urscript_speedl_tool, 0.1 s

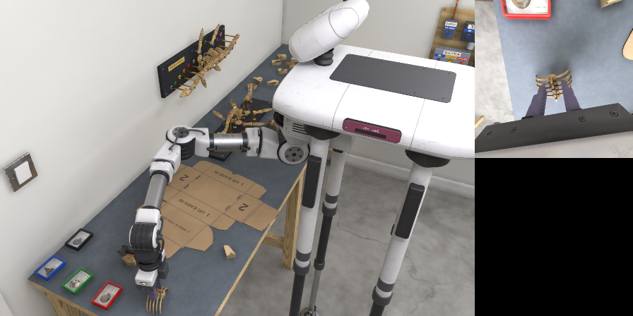R -243 1007 724, 0 100 0, 17 0 99, 30. Base. Camera 1062, -1 60 80, 100 1 0

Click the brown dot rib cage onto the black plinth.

speedl(in_tool([0.000, 0.000, 0.000, 0.00, 0.00, 0.00]), a=5)
rq_move(255)
set_base([0.000, 0.000, 0.00])
